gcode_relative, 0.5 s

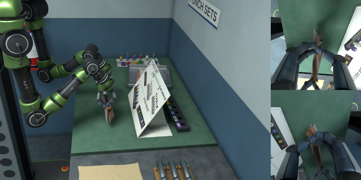R 443 -116 976, 0 0 -100, -100 4 0, 0, tips 0 -7 143, 12 6 144, -12 6 144. L 442 57 973, -1 0 -100, 100 1 -1, 0, tips 0 7 142, 12 -8 144, -12 -7 144. Base. Camera 380 -1304 1798, 15 84 -52, 99 -15 4

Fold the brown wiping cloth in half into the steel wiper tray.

T1 G91 G1 X5.0 Y-1.1 Z18.5 A0.0 B0.0 C-0.4 S0.0
T2 G91 G1 X6.4 Y0.6 Z18.8
